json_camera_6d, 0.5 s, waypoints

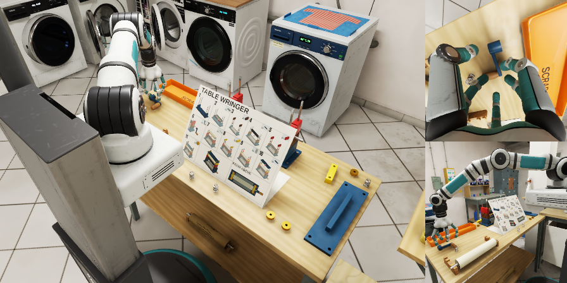R -289 -245 1494, 1 74 67, 91 28 -32, 82, tips 0 -61 147, 24 -8 147, 15 21 147, -36 49 147, -23 -7 147. Base. Camera 879, -1 -75 -67
{"arm": {"position": [-0.289, -0.245, 1.494], "rotation": [0.423, -0.608, 0.672, 0.906, 0.277, -0.319], "gripper": 0.082, "thumb": [0.000, -0.061, 0.147], "index": [0.024, -0.008, 0.147], "middle": [0.015, 0.021, 0.147], "ring": [-0.036, 0.049, 0.147], "little": [-0.023, -0.007, 0.147]}, "base": [0.000, 0.000, 0.000]}

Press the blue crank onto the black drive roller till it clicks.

{"arm": {"position": [-0.286, -0.230, 1.508], "rotation": [0.431, -0.605, 0.670, 0.903, 0.282, -0.326], "gripper": 0.084, "thumb": [0.000, -0.061, 0.147], "index": [0.023, -0.008, 0.147], "middle": [0.015, 0.020, 0.146], "ring": [-0.036, 0.051, 0.147], "little": [-0.020, -0.007, 0.147]}, "base": [0.000, 0.000, 0.000]}
